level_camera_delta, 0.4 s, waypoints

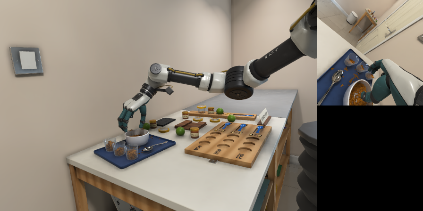R -120 222 766, -22 97 9, -74 -11 -66, 63, tips 15 7 124, 23 86 126, 6 86 125, -10 40 66, -21 39 60. Base. Camera 316, -1 18 98, 100 7 0

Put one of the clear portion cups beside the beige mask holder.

R448503494489551490499t500501500i500500500m500499500r500499499l500500500 B500500500
